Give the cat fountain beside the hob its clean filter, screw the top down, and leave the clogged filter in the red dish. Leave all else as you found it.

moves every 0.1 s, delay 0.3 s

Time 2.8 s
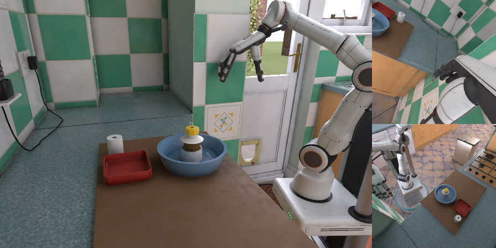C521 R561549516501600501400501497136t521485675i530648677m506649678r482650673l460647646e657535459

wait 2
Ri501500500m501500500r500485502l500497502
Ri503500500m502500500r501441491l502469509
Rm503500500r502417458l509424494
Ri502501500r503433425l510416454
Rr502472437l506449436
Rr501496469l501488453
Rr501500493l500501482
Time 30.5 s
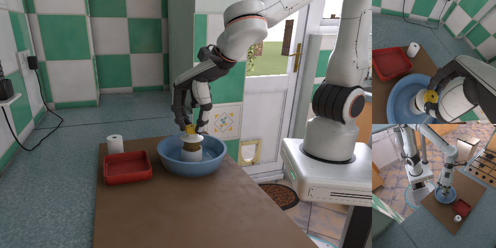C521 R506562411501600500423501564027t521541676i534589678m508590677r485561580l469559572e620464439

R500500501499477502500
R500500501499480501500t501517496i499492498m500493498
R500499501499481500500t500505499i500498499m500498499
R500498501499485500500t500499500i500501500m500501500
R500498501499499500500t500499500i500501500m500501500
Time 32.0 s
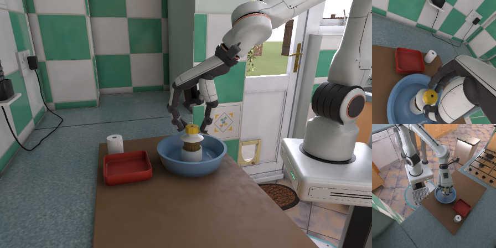C521 R506562411500600499409501542043t521534677i534598678m509598678r486558587l469556579e628464442

R500501500501549498500
R500501501501548498500l501499502
R500501501500548498500
R501501501500548498500
R501501501500549498500
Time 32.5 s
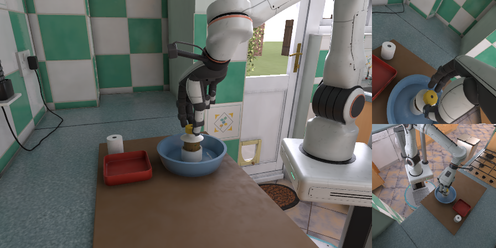C521 R506561411499600499476500597043t521534677i534598678m509599678r486557593l470556583e605465430

R500501501500549499500
R500501502499548499500
R501500502499549499500
R501500501499549499500t500504500i499497500m500497500
R501500501499547499500t500505500i499492500m500491500
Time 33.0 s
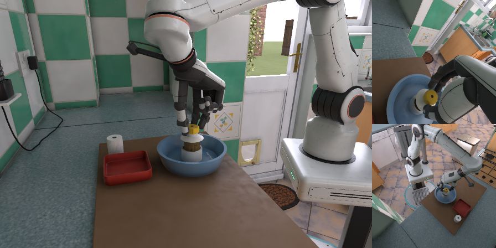C521 R506562411499600501563500578043t521534677i534598678m509599678r486557594l470555585e582474422

R501499501499544500500t500505500i500496500m500495500
R502498502499533500500t500504500i500495500m500495500
R502498501498521500500t500504500i500501500m500499500
R501499501498510500500t501506498i499497499m500496498l500500499
R501499501499503500500t503520494i499491497m499491496r500500496l500501497
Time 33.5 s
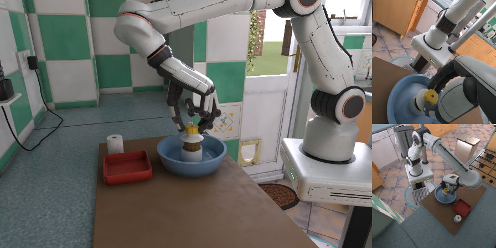C521 R506562411500600501600500500032t521539677i534592678m509593678r486557594l470555585e572479427

Rt504532489i498485496m499485494l501500496
Rt505535488i498484495m499484494r500500496l501501496
R502499501500499500500t505535488i498483495m499484494r500500496l501501496
R502500501500492500500m499484494r500501496
R502501501500482501500t505534488i497484495r500501496l501501497
